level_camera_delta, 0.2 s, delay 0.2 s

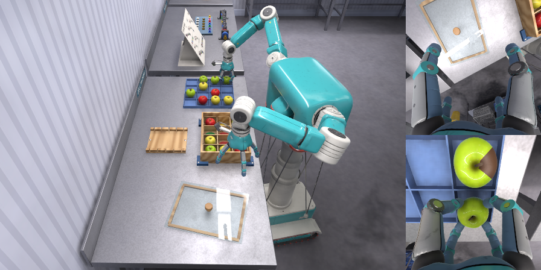R 150 1021 1686, -1 100 1, 72 0 70, 48, tips 0 -31 122, 30 0 122, 0 30 122, -32 0 122. L 121 772 734, 0 100 0, -20 0 98, 126, tips 0 73 123, 73 0 123, 0 -73 123, -73 0 123. Base. Camera 1067, 0 67 74, 100 0 0

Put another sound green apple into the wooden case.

R500462497500500500485t500512496i482500493m500481493r520500493 B500500500
